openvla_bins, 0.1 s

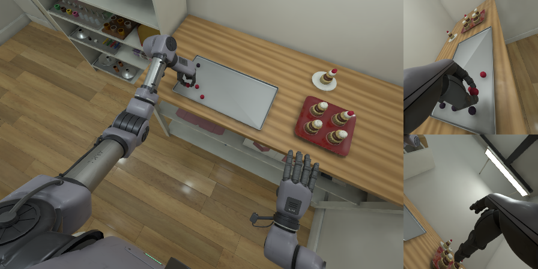R 272 104 519, 44 -57 69, -7 -79 -61, 96, tips 15 -12 123, 26 105 124, 5 106 125, -16 106 122, -40 102 103. L -65 -240 796, 0 36 93, -100 5 -2, 6, tips 15 -31 124, 22 -60 126, 5 -44 69, -11 -41 61, -27 -38 56. Base. Camera 1524, 0 -36 -93

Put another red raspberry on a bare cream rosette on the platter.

128 128 128 128 128 128 255 128 128 128 128 128 128 128 128 128 128 128 128 128 128 128 141 123 122 128 123 115 0 128 128 128 128 128 128 128 128 128 128 128 128 128 128 128 128 128 128
